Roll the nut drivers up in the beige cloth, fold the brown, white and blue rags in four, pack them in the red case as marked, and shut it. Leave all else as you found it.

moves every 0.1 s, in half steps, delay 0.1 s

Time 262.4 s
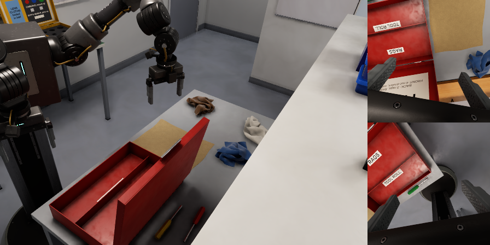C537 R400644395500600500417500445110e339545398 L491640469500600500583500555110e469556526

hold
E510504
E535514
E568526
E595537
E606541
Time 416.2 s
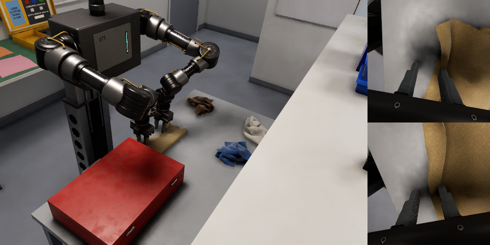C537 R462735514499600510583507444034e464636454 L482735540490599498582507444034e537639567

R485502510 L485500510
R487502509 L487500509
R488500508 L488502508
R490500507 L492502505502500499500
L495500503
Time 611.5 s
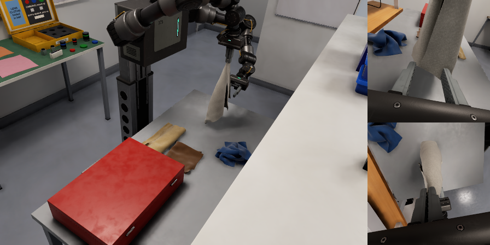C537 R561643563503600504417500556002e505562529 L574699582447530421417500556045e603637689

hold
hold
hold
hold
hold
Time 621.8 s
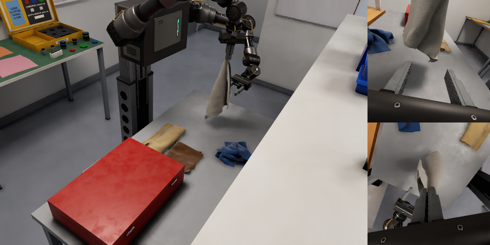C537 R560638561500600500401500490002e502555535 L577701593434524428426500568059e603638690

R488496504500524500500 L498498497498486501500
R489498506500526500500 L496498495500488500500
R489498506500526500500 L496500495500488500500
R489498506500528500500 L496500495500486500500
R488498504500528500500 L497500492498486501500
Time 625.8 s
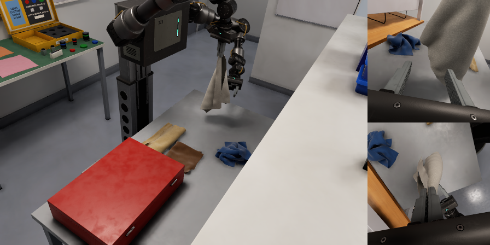C537 R550637565500600500428500569002e499555529 L573701585468521408406499533059e598646700

hold
hold
hold
hold
hold
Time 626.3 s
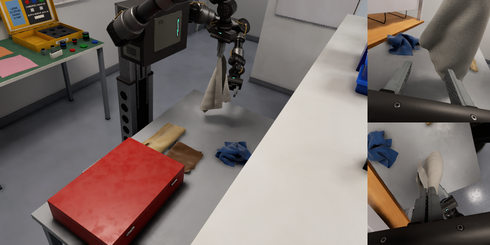C537 R550637565500600500428500569002e499555529 L573701585468521408406499533059e598646700

hold
hold
hold
hold
hold
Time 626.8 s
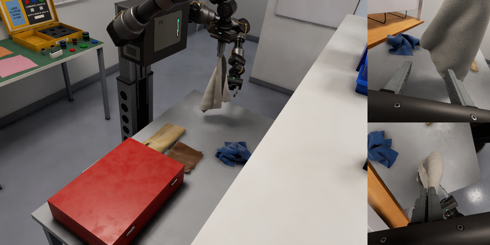C537 R550637565500600500428500569002e499555529 L573701585468521408406499533059e598646700

hold
hold
hold
hold
hold
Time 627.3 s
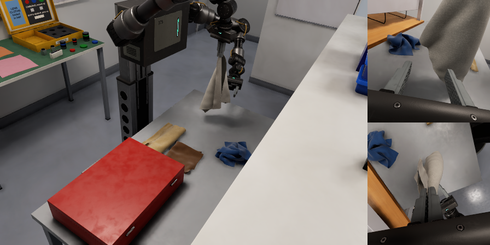C537 R550637565500600500428500569002e499555529 L573701585468521408406499533059e598646700

hold
hold
hold
hold
hold
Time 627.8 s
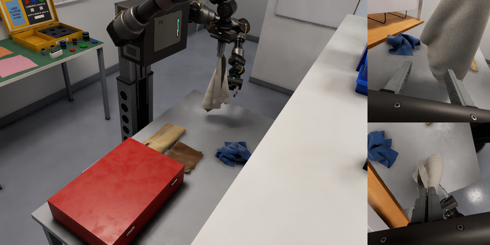C537 R550637565500600500428500569002e499555529 L573701585468521408406499533059e598646700

hold
hold
hold
hold
hold
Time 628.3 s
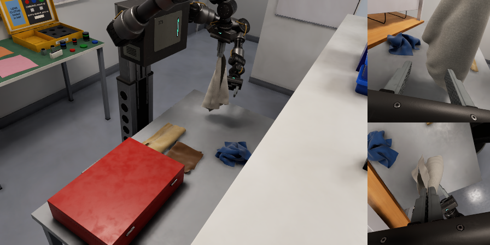C537 R550637565500600500428500569002e499555529 L573701585468521408406499533059e598646700

hold
hold
hold
hold
hold
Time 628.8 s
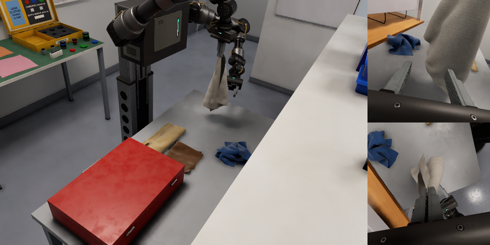C537 R550637565500600500428500569002e499555529 L573701585468521408406499533059e598646700

hold
hold
hold
hold
hold
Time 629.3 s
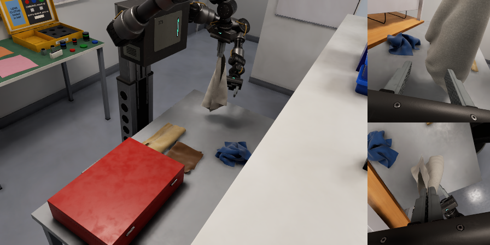C537 R550637565500600500428500569002e499555529 L573701585468521408406499533059e598646700

hold
hold
hold
hold
hold
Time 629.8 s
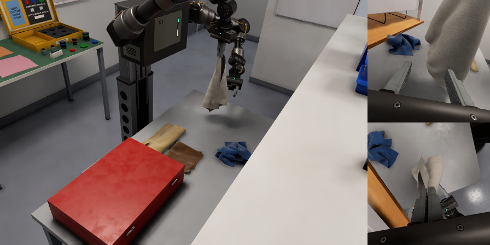C537 R550637565500600500428500569002e499555529 L573701585468521408406499533059e598646700

hold
hold
hold
hold
hold
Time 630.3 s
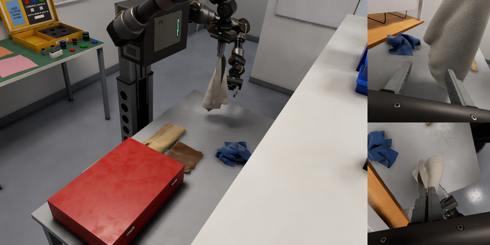C537 R550637565500600500428500569002e499555529 L573701585468521408406499533059e598646700

hold
hold
hold
hold
hold
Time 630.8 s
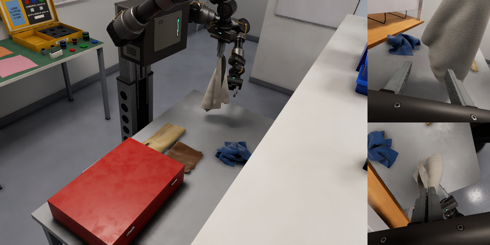C537 R550637565500600500428500569002e499555529 L573701585468521408406499533059e598646700

R500500497500516500500
R500500497500530500500 L498498501497502500500
R503500498502536499500 L497498502497504500500
R505498496500534500500 L497500502500504500500
R505498494500534500500e500500500 L497498502500504500500
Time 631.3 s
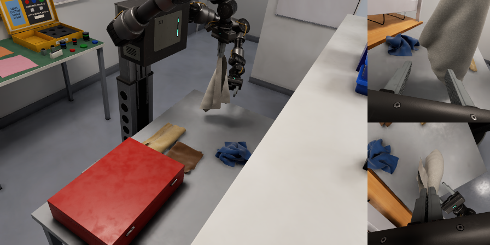C537 R551637564500600500440500580002e500556528 L573701586467520408406500534059e598646700

R504500495500536500500e496494505
R504500495500536500500e495490506 L498498504500504500500e505494496
R505498494500536500500 L498500504500504500500e504494495
R507498492500536500500 L498498504498504501500e503494498
R507500492500534500500 L498498504498504501500
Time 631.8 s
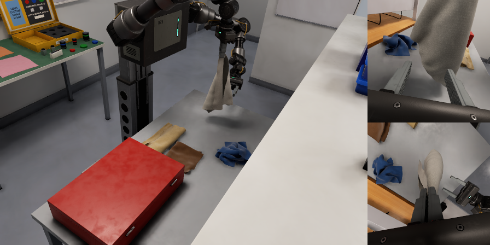C537 R552637563500600500471500596002e499555529 L573701587463520409407500537059e598645699

R505500494500534500500 L500500503500504500500
R505500494500536500500 L497500502500504500500
R506500495500536500500e500496503 L497498502
R508500494500536500500e496490508 L497498502500504500500
R507500492500534500500e496494505 L498498504499504498500
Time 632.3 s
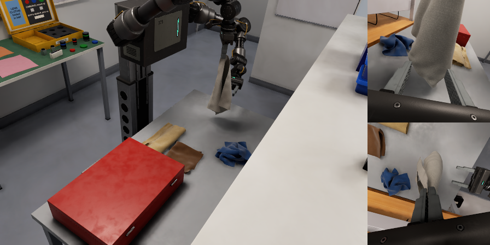C537 R554637561500600500502500600002e500557528 L572700587461519410408500540059e598644699

R505500494500534500500 L497498502497504500500
R505498494500536500500 L498498501498504501500
R507498492499536498500
R507500492499536498500e500498503 L497500500500504500500
R506500495500536500500e498492507 L497500500500504500500
